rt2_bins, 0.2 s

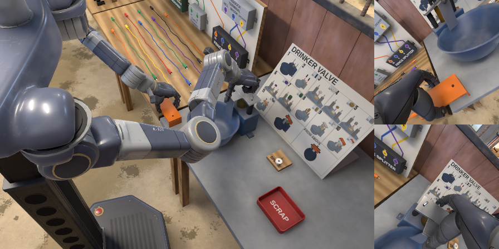R 601 154 176, 5 1 -100, 96 26 5, 96, tips 15 -10 124, 24 101 125, 6 104 125, -10 40 66, -22 39 60. L 346 270 41, 0 0 -100, -97 -26 0, 53, tips 15 -12 124, 24 -80 126, 6 -80 125, -10 -43 56, -22 -42 51. Base. Camera 225 -578 978, 15 61 -78, 97 -24 -1

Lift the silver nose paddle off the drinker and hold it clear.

0 128 128 128 128 128 128 16 128 131 128 128 126 128 128 126 128 128 128 128 128 128 128 128 128 128 128 128 128 112 128 139 129 128 122 128 128 122 129 128 128 128 128 128 128 128 128 128
